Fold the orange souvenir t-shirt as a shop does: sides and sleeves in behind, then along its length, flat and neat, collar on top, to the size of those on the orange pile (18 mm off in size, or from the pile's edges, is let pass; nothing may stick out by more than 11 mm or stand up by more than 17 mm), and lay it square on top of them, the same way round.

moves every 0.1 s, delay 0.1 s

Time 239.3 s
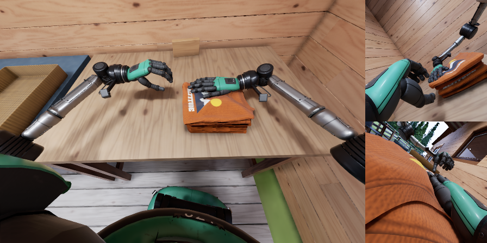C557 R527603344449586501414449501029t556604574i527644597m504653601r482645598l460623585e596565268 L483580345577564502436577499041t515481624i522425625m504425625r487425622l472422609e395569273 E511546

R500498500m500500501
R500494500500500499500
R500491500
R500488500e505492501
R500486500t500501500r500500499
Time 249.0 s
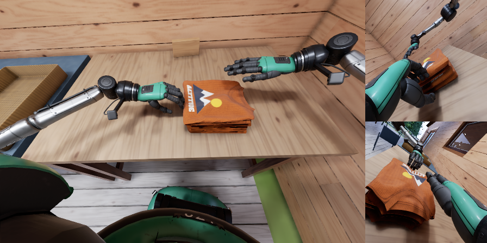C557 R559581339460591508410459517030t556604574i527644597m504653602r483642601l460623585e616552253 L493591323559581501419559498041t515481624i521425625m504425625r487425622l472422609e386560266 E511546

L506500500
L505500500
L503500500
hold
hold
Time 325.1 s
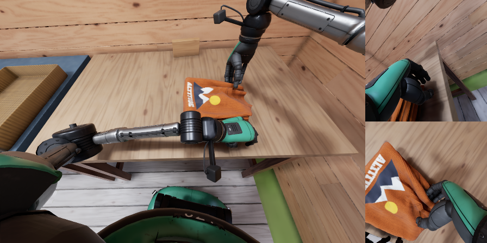C557 R545578341496574433498567574053t515513624i521581626m504581625r488581622l472583609e589530281 L547598289536593509408537487021t515471624i521435625m504435626r487435621l468434610e425581286 E511546

R500496503
R499496505
R499497506 Ll499500499
R500497507
R500498507 Ll499501499
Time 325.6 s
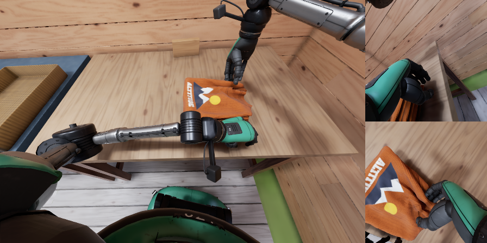C557 R545576343496574433499567574053t515513624i521580626m504581625r488581622l472583609e587529282 L547598289536593509408537487021t515471624i521435625m504435626r487435621l467434609e425581286 E511546

R500498507
R500499505
R500499503
hold
hold
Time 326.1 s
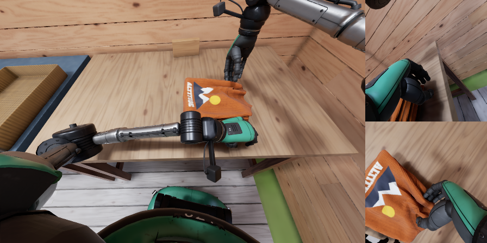C557 R545576345496574433498567574052t515513624i521580626m504581625r488581622l472583609e584529284 L547598289536593509408537487021t515471624i521435625m504435626r487435621l467435609e425581286 E511546

R500500500
Ll499500501
hold
R499497500503501499500e505495498
R499495500506501499500t500501500m500499500r500499500l501499500e511493494
R499492499509502499500
R499491499511502499500t500502500i500499500r500497500l500497500
R500491499513502499500t500501500r500499500l500499500
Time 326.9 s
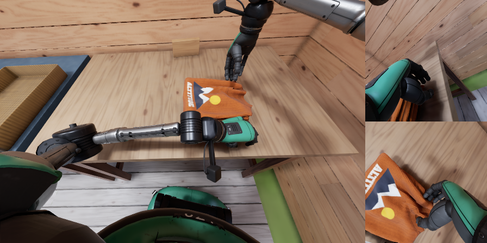C557 R544573346496581442501558581051t515514624i521580626m504580625r488580622l473582609e589526281 L547598289536593509408537487021t515471624i521435625m504435626r487435621l467435610e425581286 E511546

R500492500515502498500r500498500l500499500 Ll501499499
R501494500516502498500i500499500m500499500r500500499l500501500 Ll504498499
R501496499516502498500t500501500l500499500 Ll505498499
R502497499516502499500t500506499i500496499m500498499l500499500 Ll504498500
R502498499515502499500t500501500i500499500m500499500
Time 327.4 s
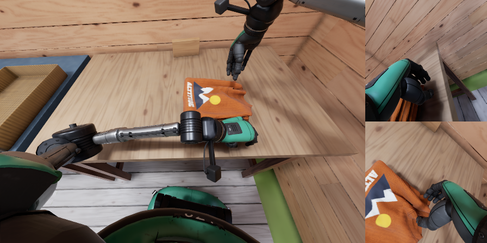C557 R545571346497594466506534594048t515516624i521578626m504579625r488579621l472580609e600525274 L547598289536593509408537487021t515471624i521435625m504435626r487435621l472433609e425581286 E511546

R503498499514502499500r500499501
R503499499512501498500i500501500e513498489
R503499500509501499500
R503500500507501499500
hold
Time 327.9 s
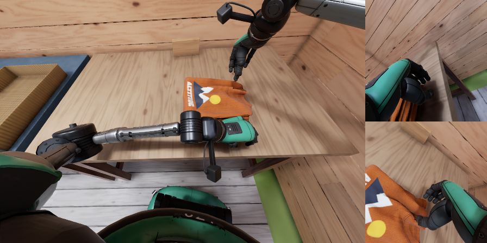C557 R546570347498599485508515598047t515516624i521578625m504578625r488578622l472580609e606524269 L547598289536593509408537487021t515471624i521435625m504435626r487435621l472433609e425581286 E511546

hold
hold
L499500498
L499499496
L499499494
L499498493
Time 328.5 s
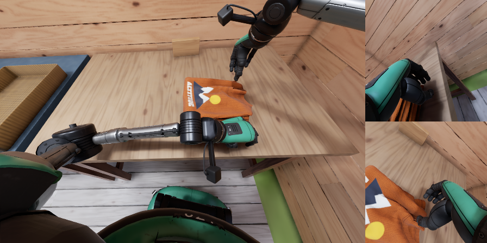C557 R547571347499599486509514599047t515516624i521578625m504578625r488578622l472580609e606524269 L547597288536593509408537487021t515471624i521435625m504435626r487435621l472433609e424581286 E511546

L499498493
L499497493
L499496495
L499495496
L499492498
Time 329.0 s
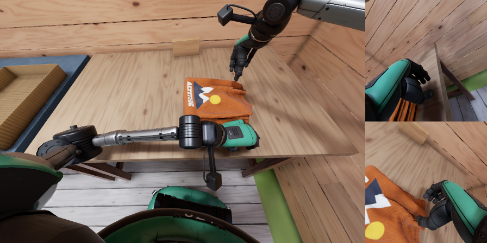C557 R547571347499599486509514599047t515516624i521578625m504578625r488578622l472580609e606524269 L546596285536593509408537487021t515471624i521435625m504435626r487435621l472433609e425582285 E511546

L498489498
L498483500
L498477501e503490510
L499472502
L499470502
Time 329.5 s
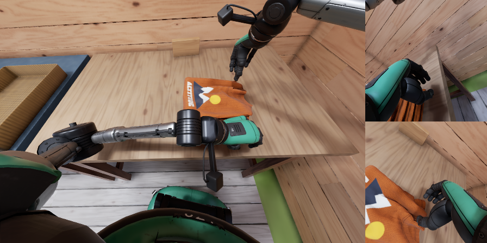C557 R547571347499599486509514599047t515516624i521578625m504578625r488578622l472580609e606524269 L545588285536593509408537487021t515471624i521435625m504435626r487435621l472433609e426579289 E511546

L498470502
L496470504t500502500i500498500m500498500r500498500l500498500
L492472510
L488474517t500502500i500498500m500497500r500497500l500497500
L481476525t500502500i500498500m500497500r500497500
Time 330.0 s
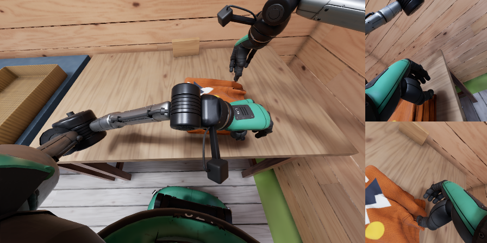C557 R547571347499599486509514599047t515516624i521578625m504578625r488578622l472580609e606525269 L543574288536593509408537487024t515473624i521433625m504434626r487433621l472431609e426573294 E511546

L476478531t500502500i500498500l500498500
L471483533500500499500t500503500i500497500m500497500r500498500l500497500
L469487532500500498500r500498500
L467492529501499496500t500502500i500498500r500498500
L466494528501499494500t500502500i500498500m500498500r500498500l500498500
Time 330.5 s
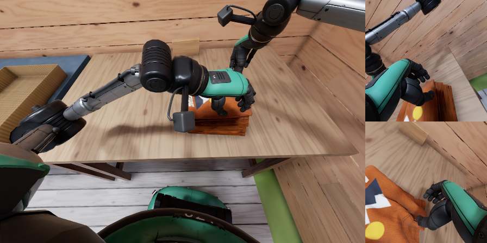C557 R547571347499599486509514599047t515516624i521578625m504578625r488578622l472580609e606525269 L530565303538592509409539487031t515476624i521430625m504430626r487430622l473427609e411565291 E511546

L463496526501499493500
L461496526500500493500t500502500r500498500
L459497525500500493500i500499500r500499500l500499500
L459498525500499493500t500502500i500499500m500499500r500499500l500499500
L458498523501499494500
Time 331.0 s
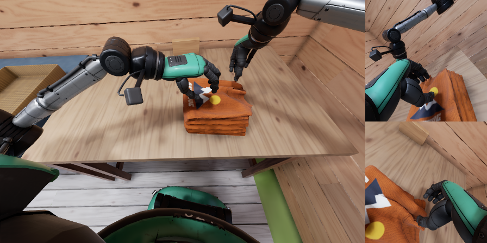C557 R547571347499599486509514599047t515516624i521578625m504578625r488578622l472580609e606525269 L511563316549587510415550486035t515478624i521428625m504428626r487427622l473425609e392558277 E511546

L457498522501500494500i500499500m500498500r500499500l500499500
L457498521500500494500i500499500l500499500
L458499520500500494500t501501500i500499500r500499500l500499500
L460500518500500495500i500499500r500499500l500499500e487487480
L461500516500500496500t500502500i500499500r500499500l500499500
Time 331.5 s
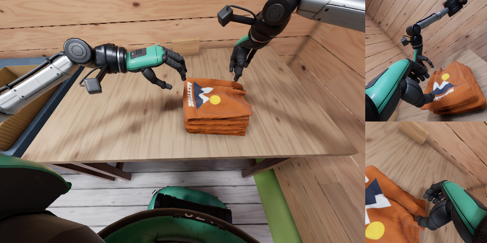C557 R547571347499599486509514599047t515516624i521578625m504578625r488578622l472580609e606525269 L491562328558580512421559486038t515480624i521427625m504426626r487426622l473424609e382551264 E511546

L463500515500500496500
L465500514500500496500i500499500m500499500r500499500l500499500
L468500512500500496500e500512490
L470500511500500497500e503518492
L474501510500500498500
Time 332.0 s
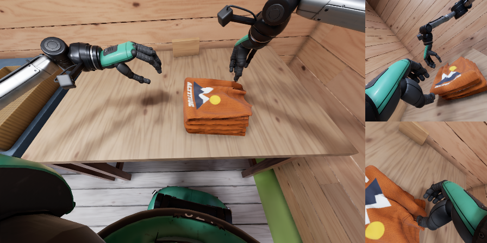C557 R547571347499599486509514599047t515516624i521578625m504578625r488578622l472580609e606525269 L473562335564576513426565486041t515481624i521425625m504425626r487425622l473423609e381553258 E511546

L478500508500500498500
L487500504
hold
hold
hold
